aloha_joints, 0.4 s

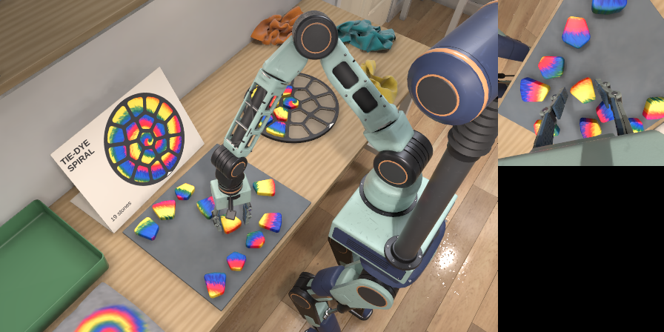R joints -1 43 44 120 -51 37 -65, 356 249 48, -1 1 -100, 58 82 0, 67. Torso joints 375. Base. Camera -95 760 1224, 36 -47 -80, -79 -61 0
[-0.009, 0.757, 0.763, 2.103, -0.887, 0.644, -1.131, 0.48, 0.375, 0.000, 0.000, 0.000]

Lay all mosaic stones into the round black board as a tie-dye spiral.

[-0.025, 0.774, 0.737, 2.104, -0.911, 0.621, -1.114, 0.48, 0.375, 0.000, 0.000, 0.000]
